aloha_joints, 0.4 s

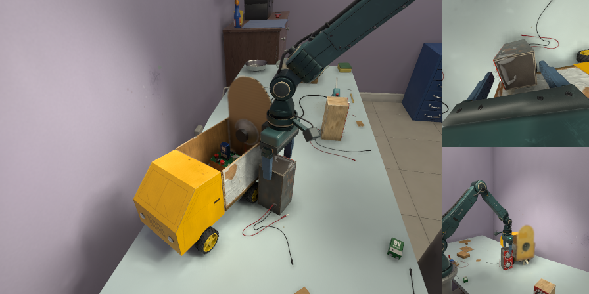R joints 51 34 106 0 40 18, 288 -352 146, 0 0 -100, 93 37 0, 96. Camera 634 40 576, -35 -74 -58, -88 47 -8
[0.883, 0.599, 1.848, 0.003, 0.692, 0.309, 0.87]

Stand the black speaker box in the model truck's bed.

[0.884, 0.576, 1.841, 0.003, 0.722, 0.309, 0.62]
